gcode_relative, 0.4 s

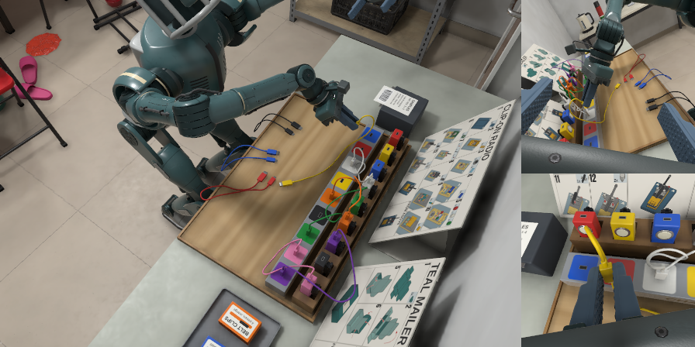R 582 32 146, 72 25 -65, 32 -95 0, 12. L 477 287 305, -7 -98 -19, -77 18 -61, 110. Base. Camera 774 -768 1081, -29 47 -84, 85 52 0

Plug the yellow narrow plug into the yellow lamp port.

T1 G91 G1 X82.3 Y0.5 Z-7.4 A3.1 B-9.5 C-17.0 S0.0
